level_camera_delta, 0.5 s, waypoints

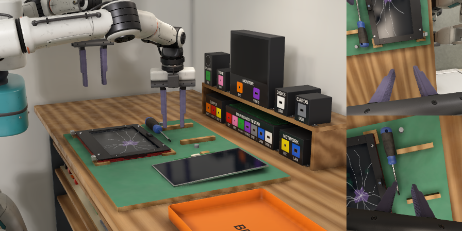R -6 426 1537, 0 100 8, 100 0 5, 40. L -261 329 1704, 0 100 0, -92 0 -39, 51. Base. Camera 489, 0 25 97, 100 2 0

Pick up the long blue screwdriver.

R452489562507464502500 L500500500500500500500 B500500500
